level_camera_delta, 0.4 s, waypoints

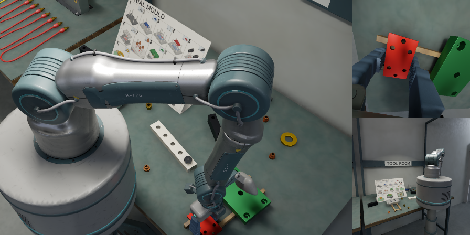R 105 1125 498, 9 99 7, 78 -12 61, 57. Base. Camera 1156, 0 79 62, 100 0 0

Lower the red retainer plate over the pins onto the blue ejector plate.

R500497501500500500490 B500500500
